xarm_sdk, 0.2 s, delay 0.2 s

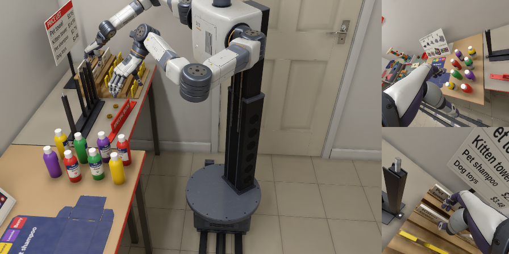R 451 -637 956, 0 0 -100, 81 -59 0, 36, tips 15 21 125, 24 72 126, 6 72 125, -10 41 66, -21 39 59. L 503 12 1148, 0 0 -100, -100 0 0, 96, tips 15 12 123, 21 -106 124, 4 -106 125, -13 -107 122, -28 -104 102. Base. Camera 884 1160 1855, -40 -69 -61, -86 52 -2
right.set_servo_cartesian([451.0, -636.7, 955.8, 180.0, -0.3, 53.8])
right.set_gripper_position(315)
right.move_thumb(14.8, 21.4, 124.6)
right.move_index(24.0, 72.1, 125.6)
right.move_middle(6.4, 72.0, 125.0)
right.move_ring(-10.0, 40.5, 66.1)
right.move_little(-21.0, 39.4, 59.2)
left.set_servo_cartesian([502.7, 12.3, 1147.6, 180.0, 0.0, -89.9])
left.set_gripper_position(850)
left.move_thumb(15.1, 12.0, 123.1)
left.move_index(21.1, -105.7, 124.2)
left.move_middle(4.0, -106.2, 125.3)
left.move_ring(-12.5, -106.9, 121.6)
left.move_little(-28.1, -104.4, 102.2)
base.move(0.0, 0.0, 0.0)

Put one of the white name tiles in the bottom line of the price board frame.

right.set_servo_cartesian([451.2, -636.9, 951.7, 179.8, -0.2, 53.8])
right.set_gripper_position(247)
right.move_thumb(14.8, 27.4, 124.6)
right.move_index(24.0, 66.1, 125.6)
right.move_middle(6.3, 67.0, 125.0)
right.move_ring(-10.2, 40.6, 65.5)
right.move_little(-21.5, 39.6, 59.0)
left.set_servo_cartesian([502.3, 12.6, 1147.7, 180.0, 0.0, -89.9])
base.move(0.1, 0.0, 0.0)
